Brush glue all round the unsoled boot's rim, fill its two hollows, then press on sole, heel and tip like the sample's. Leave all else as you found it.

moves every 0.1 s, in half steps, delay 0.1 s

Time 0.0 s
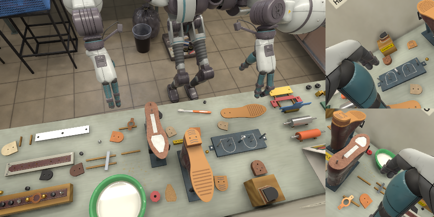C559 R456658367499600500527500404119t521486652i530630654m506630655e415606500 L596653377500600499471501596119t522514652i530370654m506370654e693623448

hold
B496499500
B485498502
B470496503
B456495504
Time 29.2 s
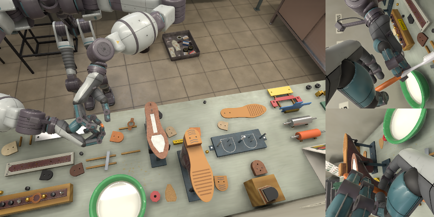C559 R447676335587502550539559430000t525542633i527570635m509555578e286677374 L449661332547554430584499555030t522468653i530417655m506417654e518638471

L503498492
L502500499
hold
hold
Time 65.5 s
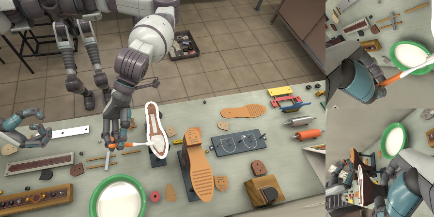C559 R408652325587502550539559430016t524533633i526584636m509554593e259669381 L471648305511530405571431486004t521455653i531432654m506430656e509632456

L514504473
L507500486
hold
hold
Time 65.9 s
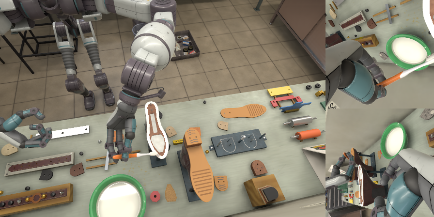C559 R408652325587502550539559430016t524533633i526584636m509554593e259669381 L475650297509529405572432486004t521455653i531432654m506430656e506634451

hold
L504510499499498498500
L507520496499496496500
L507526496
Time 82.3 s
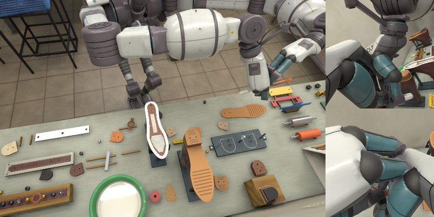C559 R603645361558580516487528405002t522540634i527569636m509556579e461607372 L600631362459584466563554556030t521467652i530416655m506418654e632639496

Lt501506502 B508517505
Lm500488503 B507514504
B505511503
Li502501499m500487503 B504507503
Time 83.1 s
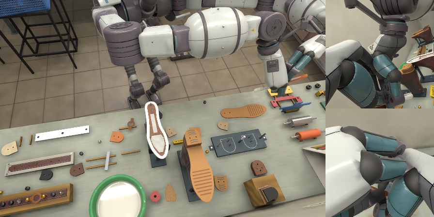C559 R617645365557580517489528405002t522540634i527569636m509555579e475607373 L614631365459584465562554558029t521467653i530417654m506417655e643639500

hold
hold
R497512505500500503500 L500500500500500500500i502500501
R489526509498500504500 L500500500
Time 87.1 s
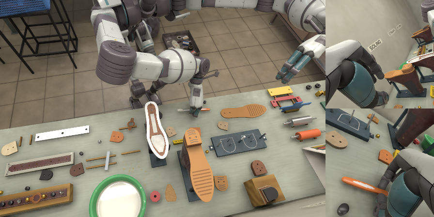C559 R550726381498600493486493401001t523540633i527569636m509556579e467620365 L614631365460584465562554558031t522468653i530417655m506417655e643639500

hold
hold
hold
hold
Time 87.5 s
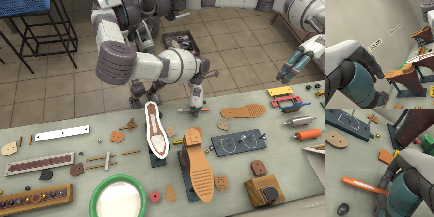C559 R550726381498600493486493401001t523540634i527569636m509556579e466620365 L614631365460584465562554558031t522468653i530417655m506417655e643640500

Rt501504499
Rt500502499i500498499
Rt500499500i500501500
hold
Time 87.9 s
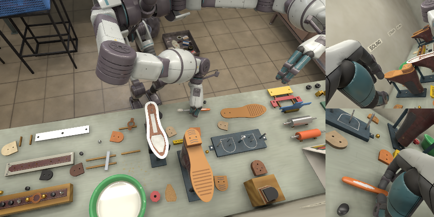C559 R550726381498600493486493401002t523540634i527569636m509556579e466620365 L614631365460584465562554558031t522468653i530417655m506417655e643640500

Rt500499500i500501500
Rt500499500i500501500
Rt500497500i499503500
Rt501493500i499508499m500499503
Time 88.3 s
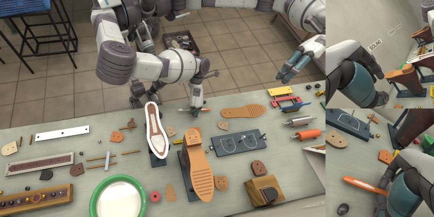C559 R550726381498600493486493401004t522539634i527571636m509556579e466620365 L614631365460584465562554558031t522468653i530417655m506417655e643640500

Rt502491501i499511499m500499508
Rt502493500i499507499m500498509
Ri500502500m500500509
Rt501498500m500500506
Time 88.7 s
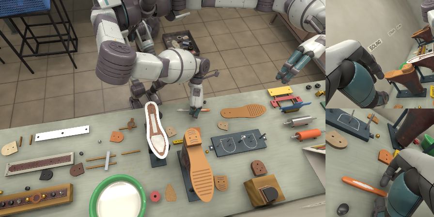C559 R550726381498600493486493401014t524532633i526580635m509555585e466620365 L614631365460584465562554558031t522468653i530417655m506417655e643640500

Rt501500499
Rt501500500
R500500500t500501500m500500501
R499492498t499503499
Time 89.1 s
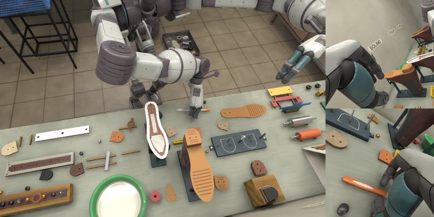C559 R550726381498600493486493401016t525530633i526580635m509554592e466620365 L614631365460584465562554558031t522468653i530417655m506417655e643640500

R499484498t499503499
R500472500t500503500
R501464502t500502501
R501466502t500502501
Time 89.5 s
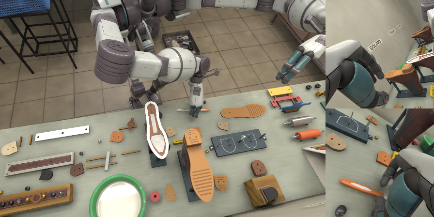C559 R550723381498600493486493401013t524534632i526580635m509554593e465619365 L614631365460584465562554558031t522468653i530417655m506417655e643640500

R500474500e494482505
Rt500502500e495484504
hold
R500500500
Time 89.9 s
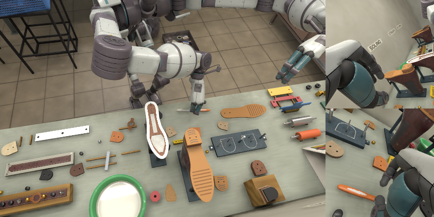C559 R550718381498600493486493401011t524535633i526580635m509554593e464615366 L614631365460584465562554558031t522468653i530417655m506417655e643640500

hold
R500498500t500499500
R495490497500496500500
R488478495500492500500
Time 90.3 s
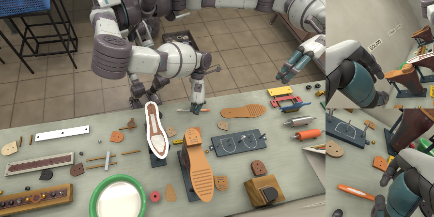C559 R550718381498600493486493401010t525536633i526580635m509554593e464615366 L614631365460584465562554558031t522468653i530417655m506417655e643640500

R475458492500488500500
R464442489502482499500
R453426482502476499500e389486490
R445416479502474499500e370498490
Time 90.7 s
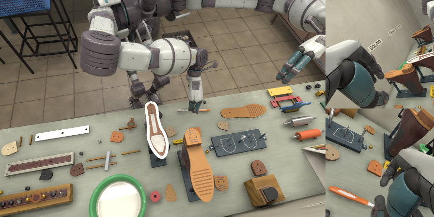C559 R545709379499600493495493400011t524535633i526580635m509554593e453610366 L614631365459584465562554558031t522468653i530417655m506417655e643640500

R438414474502472499500e358518490
R437414472500470500500e354536493
R434420469501472502500e355540500
R435420466503472500500e359542510
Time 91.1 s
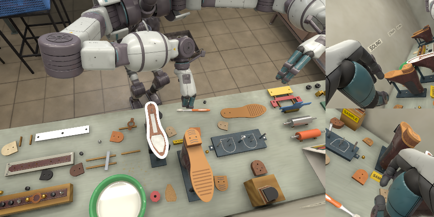C559 R532691374501600493516493402011t524535633i526580635m509554593e423613363 L614631365460584465562554558031t522468653i530417655m506417655e643639500

R432422463502472499500e364544519
R428428459500472500500e370536529
R426436453501470502500e380550532
R425440449503470500500
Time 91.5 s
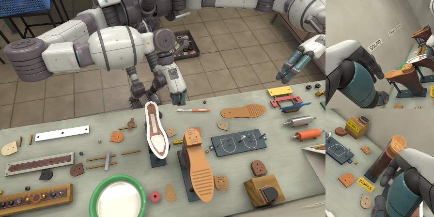C559 R520676368502600494534494406011t524535633i526580635m509554593e394621367 L614631365460584465562554558031t522468653i530417655m506417655e643640500

R424454441502472499500
R421464436502472499500
R419480433501472502500
R419494430500472500500e419538550
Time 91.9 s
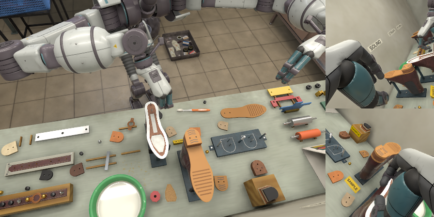C559 R501664354503600496556495417011t524535633i526580635m509554593e371632376 L614631365460584465562554558031t522468653i530417655m506417655e643640500

R422512430500472500500e428540548
R425526430500470500500e438538545
R426542432500470500500
R428552438500472500500
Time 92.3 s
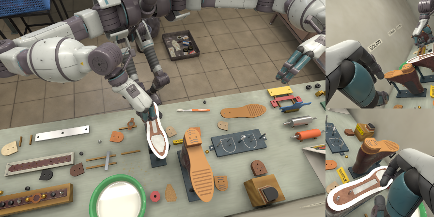C559 R484666339503600497572496431011t524535633i526580635m509554593e355640386 L614631365460584465562554558031t522468653i530417655m506417655e643640500

R432564442500472500500
R435570445500472500500
R437576451500472500500
R440580457498472501500
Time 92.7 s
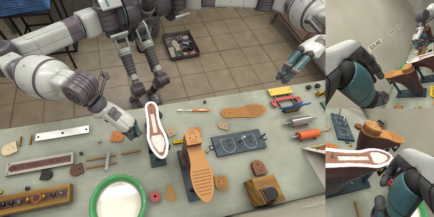C559 R469679327503600498585496448011t524535633i526580635m509554593e347648393 L614631365460584465562554558031t522468653i530417655m506417655e643639500

R442584460500472503500
R446588462501472502500
R449590465500472500500
R451592468498472501500e500510497
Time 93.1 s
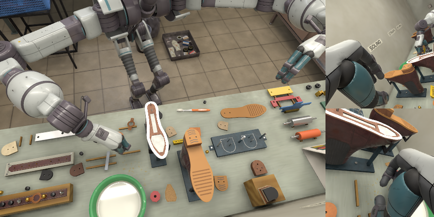C559 R457697318503600499595497468011t524535633i526580635m509554593e344653396 L614631365460584465562554558031t522468653i530417655m506417655e643639500

R458584475498474501500e506504492
R468570480498478501500
R478554487500486503500
R486538493501490502500
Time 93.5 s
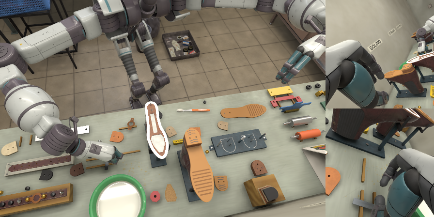C559 R448714312503600499599497486011t524535633i526580635m509554593e345655395 L614631365460584465562554558031t522468653i530417655m506417655e643639500

R496518498
hold
hold
R500498500
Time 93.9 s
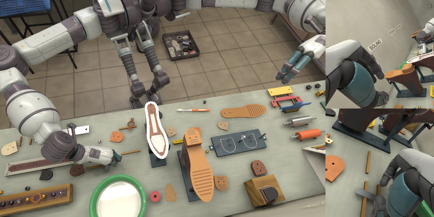C559 R446720311502600500600498491011t524535633i526580635m509554593e346656394 L614631365460584465562554558031t522468653i530417655m506417655e643639500

hold
R498504501
R498508501
R500510503
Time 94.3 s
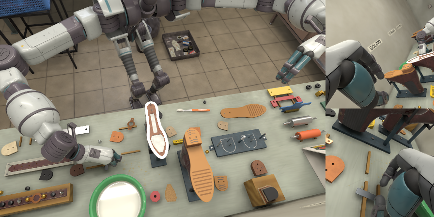C559 R446720311502600500600498491011t524535633i526580635m509554593e346656394 L614631365460584465562554558031t522468653i530417655m506417655e643639500

R500510503
R498512504
R497512503
R498510501
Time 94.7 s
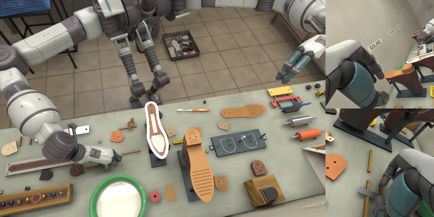C559 R446722312502600500600498491011t524535633i526580635m509554593e346656394 L614631365460584465562554558031t522468653i530417655m506417655e643639500

R498510501
R501510502
R500510500
R500510500
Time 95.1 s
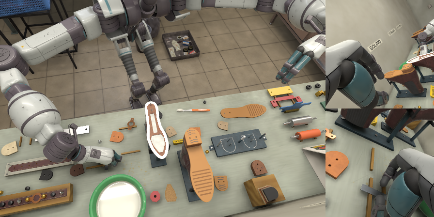C559 R446724312502600500600498491011t524535633i526580635m509554593e345657394 L614631365460584465562554558031t522468653i530417655m506417655e643639500

R500510500
hold
R500500500i500501501
Ri499501501
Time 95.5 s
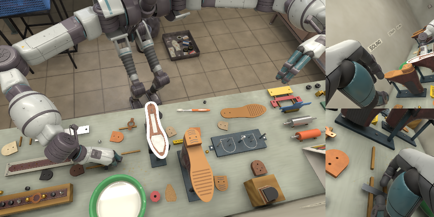C559 R446726312502600500600498491011t524535633i526580635m509554593e346657394 L614631366460584465562554558031t522468653i530417655m506417655e643639500

hold
hold
Ri500501500
hold
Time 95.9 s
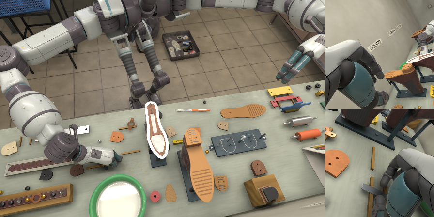C559 R446725312502600500600498491011t524535633i526580635m509554593e345657394 L614631365460584465562554558031t522468653i530417655m506417655e643639500

Rt500503500i500498500
R500500500t500505500i501496500
hold
Ri501496500
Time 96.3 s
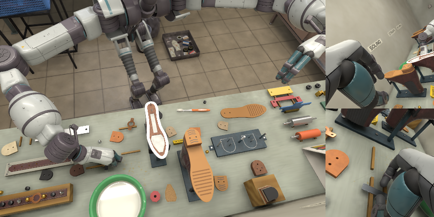C559 R446725312502600500600498491008t524538633i526579635m509554593e346657394 L614631365460584465562554558031t522468653i530417655m506417655e643639500

Rt500502500i500496500
Ri500496500
Rt500503500i500496500
Rt499503500i500496500
